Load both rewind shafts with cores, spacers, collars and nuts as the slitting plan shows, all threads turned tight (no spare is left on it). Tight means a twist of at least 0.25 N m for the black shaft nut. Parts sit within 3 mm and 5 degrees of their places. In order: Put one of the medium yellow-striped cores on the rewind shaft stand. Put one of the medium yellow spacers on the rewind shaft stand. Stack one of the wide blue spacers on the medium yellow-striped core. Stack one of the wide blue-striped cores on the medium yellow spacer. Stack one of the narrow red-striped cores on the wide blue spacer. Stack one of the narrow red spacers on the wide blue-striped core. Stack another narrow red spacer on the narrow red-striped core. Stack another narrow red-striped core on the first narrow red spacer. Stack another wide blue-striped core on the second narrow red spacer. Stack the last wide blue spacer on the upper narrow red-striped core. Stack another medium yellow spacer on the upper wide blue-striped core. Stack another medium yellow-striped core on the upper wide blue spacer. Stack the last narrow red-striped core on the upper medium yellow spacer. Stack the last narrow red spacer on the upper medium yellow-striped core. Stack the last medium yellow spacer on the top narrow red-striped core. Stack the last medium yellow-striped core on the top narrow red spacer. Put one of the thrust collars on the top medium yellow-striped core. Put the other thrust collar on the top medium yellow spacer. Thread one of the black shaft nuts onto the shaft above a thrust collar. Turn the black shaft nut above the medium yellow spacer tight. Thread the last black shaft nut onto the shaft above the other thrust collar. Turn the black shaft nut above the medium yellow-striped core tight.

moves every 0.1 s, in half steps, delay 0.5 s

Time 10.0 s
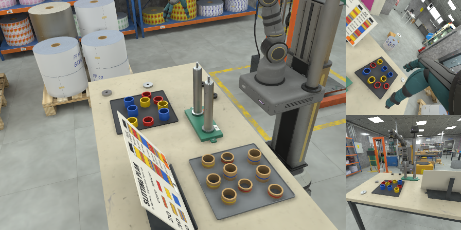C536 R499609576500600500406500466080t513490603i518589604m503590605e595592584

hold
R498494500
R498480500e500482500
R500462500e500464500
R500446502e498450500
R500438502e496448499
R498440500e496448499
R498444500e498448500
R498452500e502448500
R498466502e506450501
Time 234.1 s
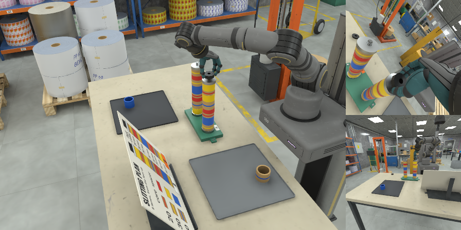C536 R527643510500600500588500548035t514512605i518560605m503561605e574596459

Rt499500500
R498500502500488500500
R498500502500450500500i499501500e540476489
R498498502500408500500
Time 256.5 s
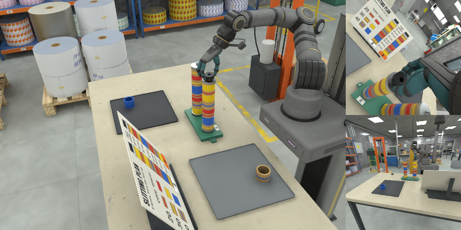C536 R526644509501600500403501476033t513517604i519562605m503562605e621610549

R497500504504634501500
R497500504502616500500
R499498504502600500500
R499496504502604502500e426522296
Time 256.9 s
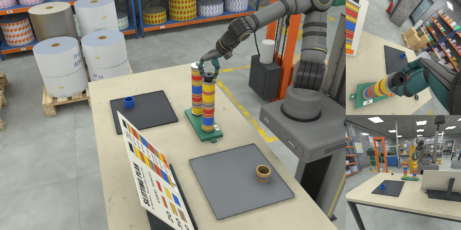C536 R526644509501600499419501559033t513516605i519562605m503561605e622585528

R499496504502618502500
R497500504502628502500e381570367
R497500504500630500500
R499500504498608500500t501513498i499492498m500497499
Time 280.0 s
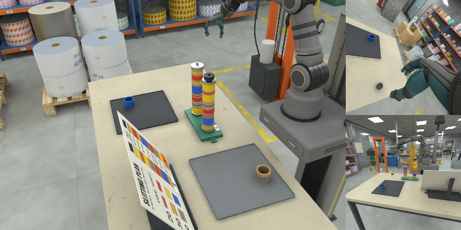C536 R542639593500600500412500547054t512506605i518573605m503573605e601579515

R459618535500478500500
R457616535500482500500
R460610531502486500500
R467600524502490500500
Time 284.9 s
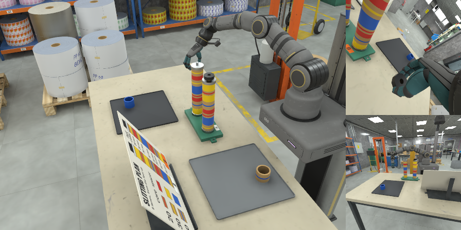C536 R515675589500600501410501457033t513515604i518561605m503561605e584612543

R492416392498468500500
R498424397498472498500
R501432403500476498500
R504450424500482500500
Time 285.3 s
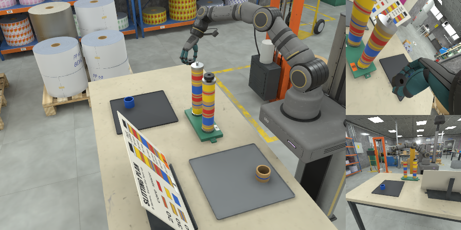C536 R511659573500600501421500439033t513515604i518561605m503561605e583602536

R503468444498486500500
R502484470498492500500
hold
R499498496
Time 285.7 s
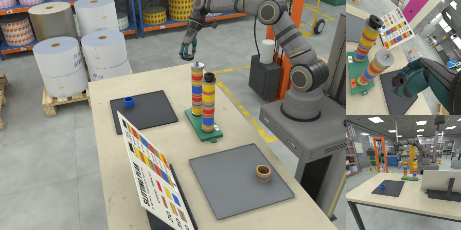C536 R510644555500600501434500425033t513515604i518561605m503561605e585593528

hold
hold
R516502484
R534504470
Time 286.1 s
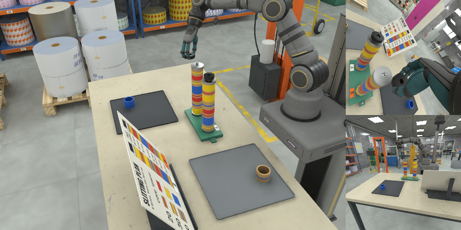C536 R510639546500600500440500420033t513515604i518561605m503561605e587588522

R541504465
R534504470
R520506483
R509506491
R503508496
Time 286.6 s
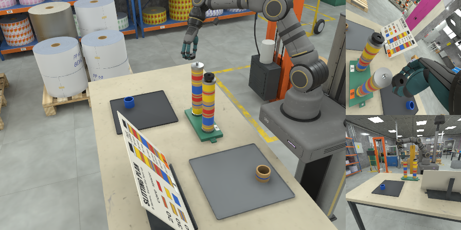C536 R512639544500600500440500420033t513515604i518561605m503561605e587587522

R498508500
R498510500
R498510500
hold
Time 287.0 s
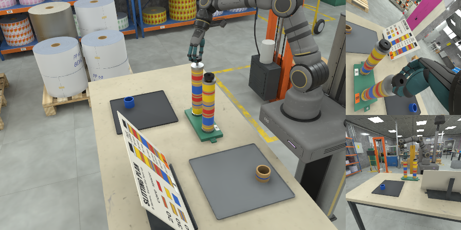C536 R517640540500600500440500420033t513515604i518561605m503561605e593582517

hold
R498508502
hold
hold
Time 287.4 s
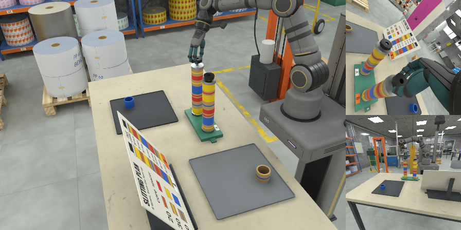C536 R517641539500600500440500420033t513515604i518561605m503561605e593582517

R492490503
R485476508
R474472517
R462472525
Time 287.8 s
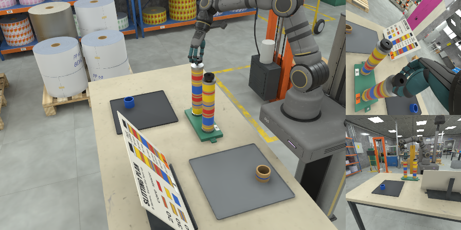C536 R518642540500600501440500420033t513515604i518560605m503561605e593582517

R462482525t498524494m501497499
R469498522t500512497i499491498m500495500
R480500513m500495499
Rt499490506i500505504m500499502
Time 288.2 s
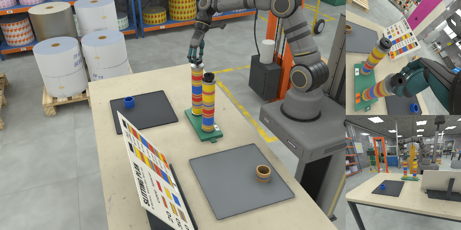C536 R516641541500600500440500420032t515515604i519560605m503559605e592583518

Rt499492505i500503503m500499502
Rt499495504i501502502m500499502
Rt500502501i500497500m500496500
Rt500505500i500495500m500495500
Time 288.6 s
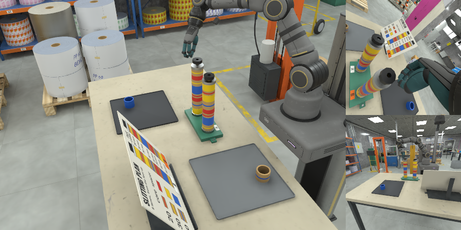C536 R511639545500600500440500420000t514537599i517546602m504552603e588587521

Rt500502500i500499500m500499500
R500498498500496500500t500491500i500508500m500507500
R503496496500492500500t500484500i500515500m500514500
R505494495500486500500t500480500i500519500m500518500
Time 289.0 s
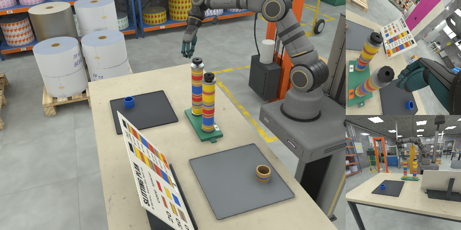C536 R510639545500600500440500420006t512530604i518549605m503550605e586588522

R509494493500478500500t500480500i500520500m500519500
R511494491500470500500t500485500m500514500
R513494490500462500500
R516494488500458500500
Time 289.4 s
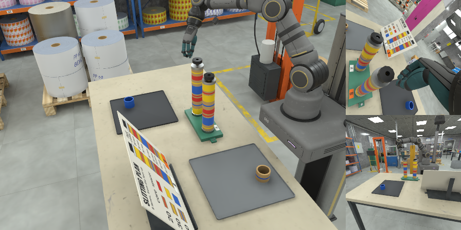C536 R510638545500600500440500420007t513530605i518549605m503550605e586588522

R518498486500454498500
R518500486500454498500i500501500
R518500488500456500500
R515500490500460500500
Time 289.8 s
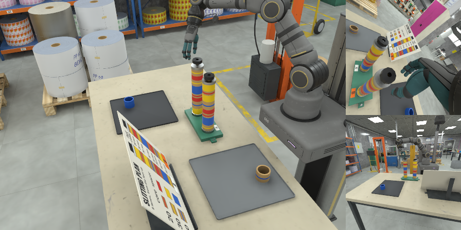C536 R512637544500600500452500412049t512509605i518571605m503571605e586589523

R513498490500464500500
R509500491500470498500
R507502493500478498500
R504508497
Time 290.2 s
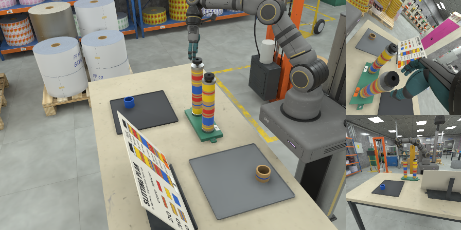C536 R515637542500600501477500403053t512506605i518572605m503572605e583591525

R503514496
R500520498
R500522500500500500500
R500522500
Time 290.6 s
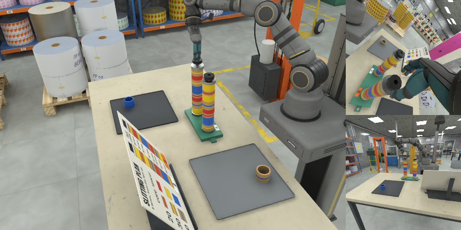C536 R517637540500600501498501400054t512506605i518573605m503572605e581593525

R498518500
hold
hold
hold
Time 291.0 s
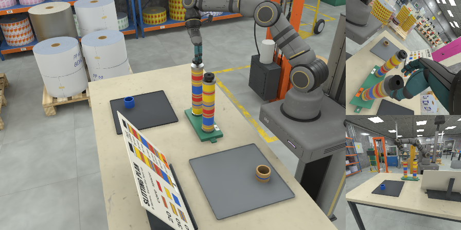C536 R518640540500600501501501400054t512506605i518573605m503572605e580594525

R500500500500486500500t500501500i500498500m500499500
R500500500498472500500t500502500
R500500500498462500500t501510500i500493500m500497500
R500500500500462500500t500504500i500495500m500495500
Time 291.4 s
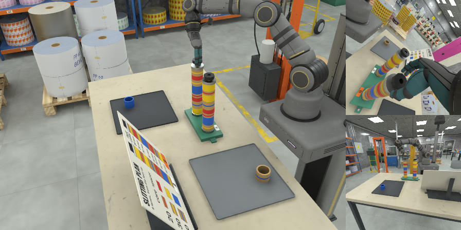C536 R518642540500600500501500400054t512506605i518573605m503572605e580594525

R500500500500472500500t500504500i500495500m500495500
R500500500500484500500t500503500i500495500m500495500
R500500500500498500500i500495500m500495500
R500500500500514500500t500504500i500495500m500495500
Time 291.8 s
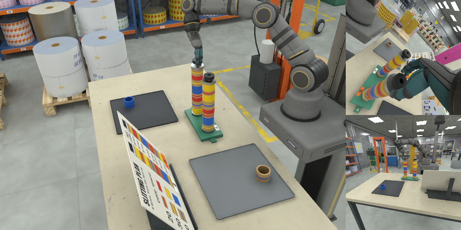C536 R518642540500600500511500401052t513507605i518571605m503572605e579595526

R498500498500550500500t500499500i500500501m500495500
R498500498500588500500i500501500m500495500
R498498498500622500500t500503500i500498500m500499500
R498498498500638500500t501513498i500492498m500497499
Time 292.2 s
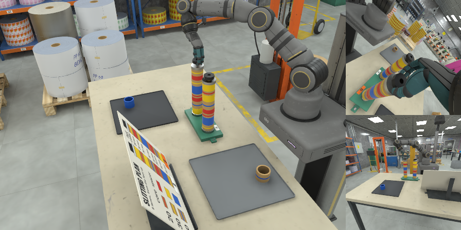C536 R518643540500600500526500404040t513513605i518564605m503566605e575599526

R500498500500646500500t502523495i500486497m500496498
R498498500500648500500t503526493i499485496m500494498
R498498500500650500500t503524494m500494498
R498498500500646500500t503524494i499485496m500492498
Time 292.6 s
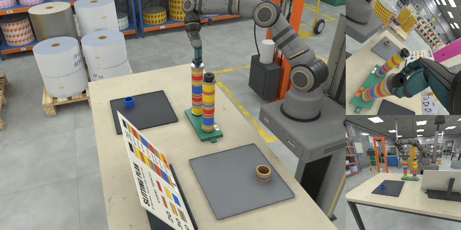C536 R517643540500600500494500400038t512512605i518563606m503562605e580594526

R498498502500634502500
R498498502502620502500
R500500502502610500500
R500500502502602500500
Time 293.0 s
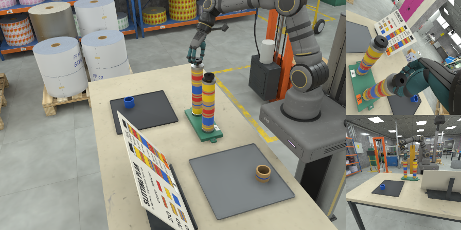C536 R517643540501600500420501439033t512516604i518561605m503561605e595580514

R500500502500596500500
R500500502500596500500
R500500502500602498500
R500500502502608498500
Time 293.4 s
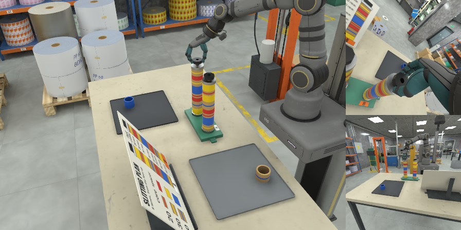C536 R517643540500600499401500514032t512516604i519561605m503562605e604574498

R500498502504618499500
R501498504504632499500
R501498504503642496500e405534560
R501498504503648496500
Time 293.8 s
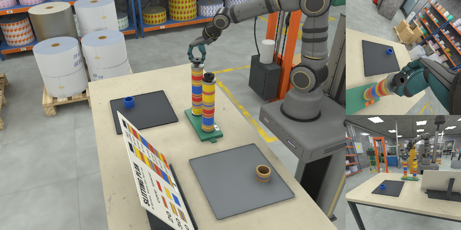C536 R517643540500600498425501566032t512517604i519561605m503562605e606573493

R502498502503644496500
R504498501502638498500
R504498501502612498500t501512498i499492499m500496499
R504498499500574498500t500501500i500501500m501500500
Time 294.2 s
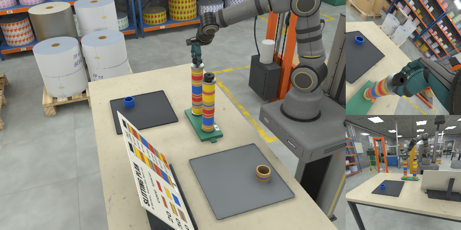C536 R517643540499600498487501599032t513516605i519561605m503562605e599575497

R502498498500538498500t500499500m500501500
Rt500499500i500502500m500502500
Rt500499500i500502500m500503500
Rt500498500i500503500m500503500
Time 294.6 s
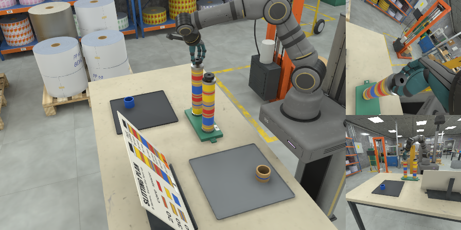C536 R517643541499600499566501575032t513516605i519561605m503561605e581584506

R500500500t500493499i499508500m500507500
Rt500494499i499507500
Rt500497500i499504500
hold
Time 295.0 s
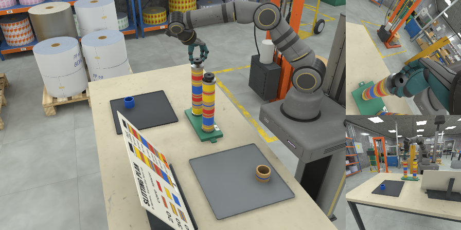C536 R517643541500600500582500557037t513513605i519563605m503563605e574589508

R500500502
Rt500501500
hold
hold
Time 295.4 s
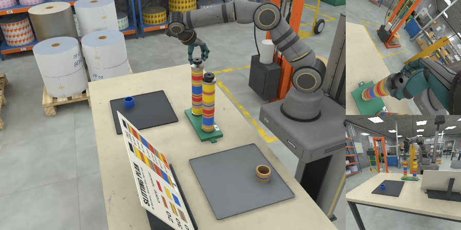C536 R517643541500600500582500557049t513508604i518570606m503569605e574589508

hold
R500500500500458500500
R498498500500414502500e563452482
R498498500500376502500
R500498498500360500500
R498498498502354500500
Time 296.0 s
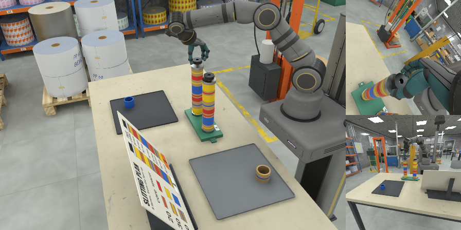C536 R517643541500600500582500557049t513509605i518570605m503570605e574589508

R499498496502354500500
R500498498500362502500
R500500498500370502500
R500498500500382502500
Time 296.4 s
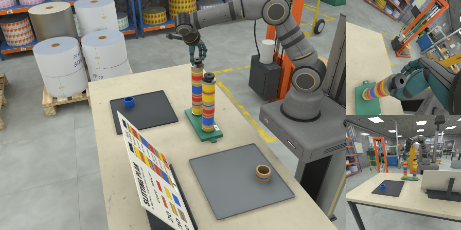C536 R517643541499600499554501584049t513509605i518570605m503570605e582583506

R498496500500394502500
R498496502500402502500
R497496504499406504500
R496498503499402504500
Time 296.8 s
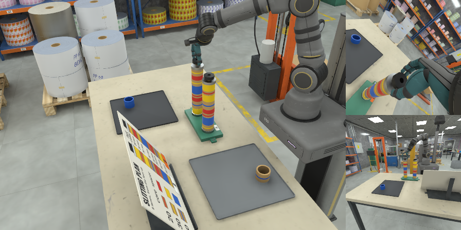C536 R517643540501600499471501596049t513509605i518570605m503570605e600575497

R496496501499398504500
R496496499497386504500
R496496499498372502500e459520583
R496498499498360502500
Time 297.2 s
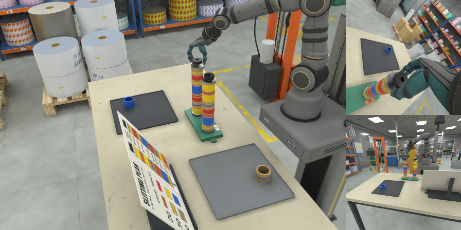C536 R518643540502600500418502557049t513509605i518570605m503570605e606573493

R498498502496352501500
R500498502496350501500
R500498502496350499500
R502500502498354500500t500505500i500495500m500495500
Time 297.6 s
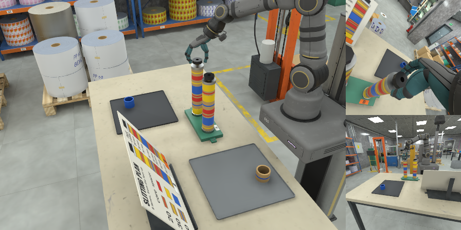C536 R518643540501600501400501501049t513509605i518570605m503570605e604574498

R502500502498362498500
R502502502498388498500m500495500
R500500500498426498500t500504500i500495500m500495500
Rt500504500i500495500m500495500
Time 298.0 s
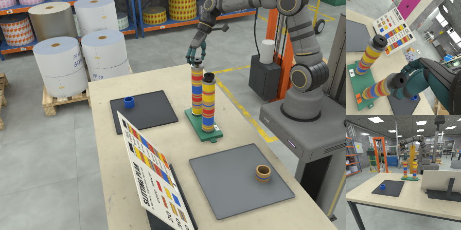C536 R517643540500600501434501425049t513509605i518570605m503570605e594581516

R500500498498494498500t500504500i500495500m500498500
R500500498500528498500t500501500i500499500
R500500498500570500500t500509499i500494499m501497499
R500500498500606500500t501518496i499489497m501494498
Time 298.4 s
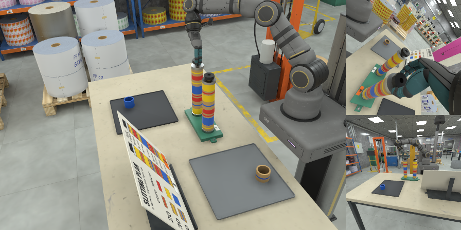C536 R518643541499600501509501400040t513513605i518566605m503566605e579595526

R500498498500632500500
R498498498498644500500t504520495i499488497m500494498
R498498498498648500500t505522494i499487497m500494498
R498498498498648500500t505523494i499486497
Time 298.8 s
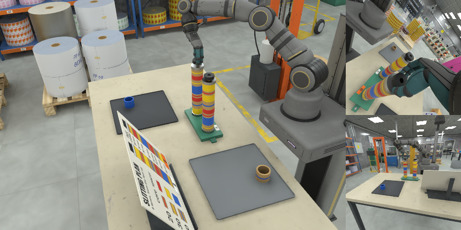C536 R517643541500600500520500402036t513514605i518563606m503563606e577598527

R498498500500650500500
R498498500500642500500
R498498500500628502500
R498500500500616502500
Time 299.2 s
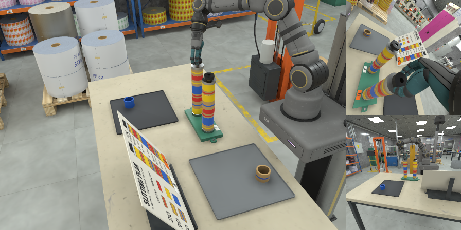C536 R517643540500600501453501412033t511515604i518561605m504562605e590585520

R498500500502606500500
R498500500502602500500
R498500500502598500500
R498500500502600500500
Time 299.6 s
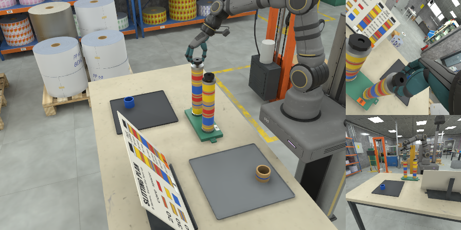C536 R517643540501600500402501480033t512516604i518562605m503562605e601575503

R498500502502606500500
R497498504502614500500
R497498504502626500500
R497498504504638501500e416528555
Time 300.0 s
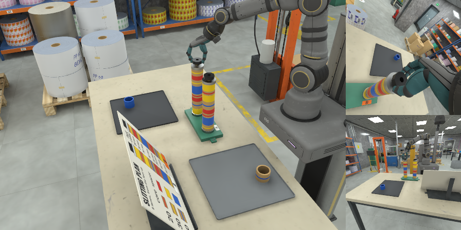C536 R517643540501600499410501544033t513517604i518562605m503562605e606573494

R499498504504646501500
R499498504502648500500
R499498504502642498500
R501498504501630496500t502517496i500489497m500496499
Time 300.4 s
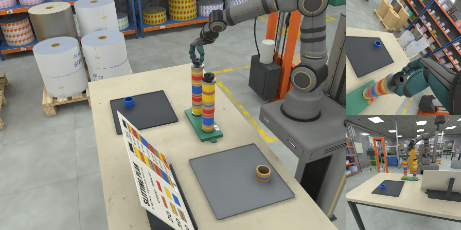C536 R517643540501600499451502587033t514517604i518562605m503562605e603574495

R502498502503594496500t501506499i500496499m500499500
R502498502500556498500t501500500i500501500m500501500
R502498502500526500500t501499500i500502500m500502500
R502498502500510500500t501499500i500503500m500502500
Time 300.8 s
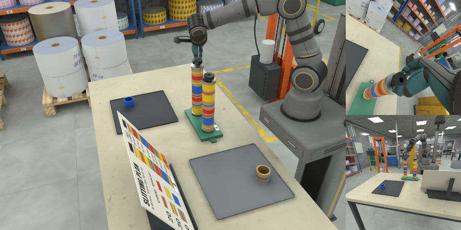C536 R517643541499600499532501595033t513516604i518562605m503561605e588579504

Rt502499500i500503500m500503500
R500500500t502496500i500506500m500506500
Rt502495500i500506500m500506500
Rt501495500
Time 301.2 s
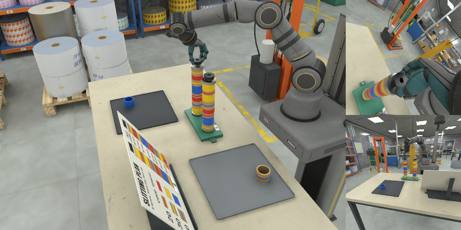C536 R517643541500600500580500560035t512514604i518562605m503562605e575588508

R500500500500494500500t500498500
R498500500500458500500t499500500e529478496
R498500500500416500500
R498498500500380500500
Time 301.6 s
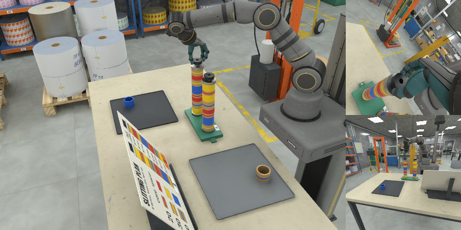C536 R517643541500600500583500556042t512511604i518566605m503565605e574589509

R498498498500362500500t500501500
R498498498500354500500
R500500498500354500500
R500500498500362500500
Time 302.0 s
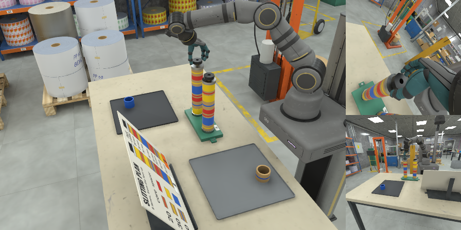C536 R517643541500600500579500561050t513507605i518570605m503570605e575588508

R501500496500372502500
R498498498500382502500
R498496500499394504500
R497496504499402504500
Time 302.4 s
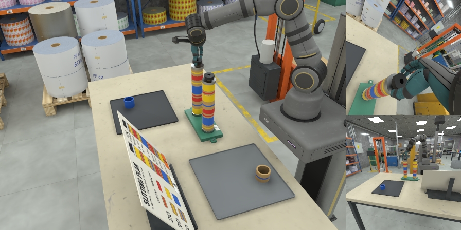C536 R517643541500600499515501599049t513508604i518570605m503570605e591578502

R497496504499406504500
R496496503499404504500
R496496501499400504500
R496496499498390502500
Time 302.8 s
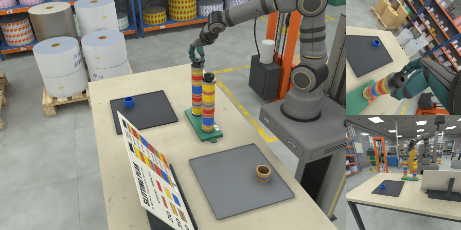C536 R517644540502600499440502580049t513508604i518570605m503570605e604573494

R496496499498376502500e461520582
R496498499498362502500
R498498500496354501500
R500498500496350501500
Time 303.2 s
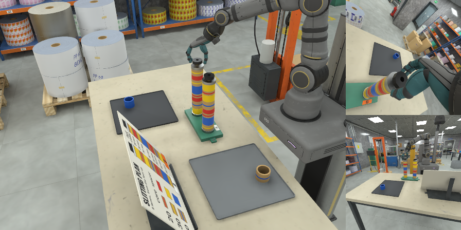C536 R518644540501600500406501534049t513508604i518570605m503570605e606573494

R502498502496350499500
R502500502496354499500t500505500i500495500m500495501
R502500502498362498500
R500502502498384498500t500505500i500495500
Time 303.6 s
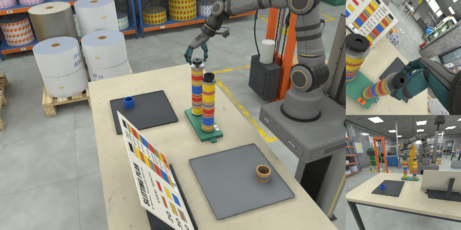C536 R517643540501600502406502465049t513508604i518570605m503570605e600576506

R500500500498422498500t500504500i500495500m500495500
R500500500498460498500t500504500i500495500m500494500
R502500498500492498500t500504500i500495500m500494500
R500500500500524498500t499500500i500499500m500499500
